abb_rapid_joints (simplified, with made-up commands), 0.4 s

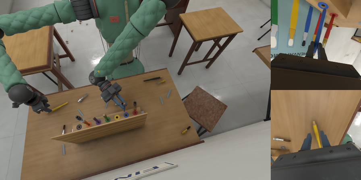R joints 112 82 -115 110 91 -85 -82, 647 -579 55, 0 1 -100, -94 -33 0, 31. L joints 123 -8 -131 102 62 -96 -37, 787 -126 163, 83 50 -24, -53 85 -5, 14. Torso joints 534. Base. Camera 1032 -122 807, -44 11 -89, 25 97 0
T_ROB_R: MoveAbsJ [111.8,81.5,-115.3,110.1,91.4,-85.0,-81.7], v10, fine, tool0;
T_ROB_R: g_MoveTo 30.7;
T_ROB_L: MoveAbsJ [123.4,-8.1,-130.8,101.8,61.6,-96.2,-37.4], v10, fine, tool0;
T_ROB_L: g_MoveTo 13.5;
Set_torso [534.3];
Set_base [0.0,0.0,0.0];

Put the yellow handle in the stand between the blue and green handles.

T_ROB_R: MoveAbsJ [111.7,81.5,-115.3,110.3,91.2,-84.9,-81.6], v10, fine, tool0;
T_ROB_L: MoveAbsJ [122.2,-9.6,-133.0,100.2,57.7,-97.2,-39.7], v50, fine, tool0;
T_ROB_L: g_MoveTo 0.0;
Set_base [0.1,0.0,0.0];
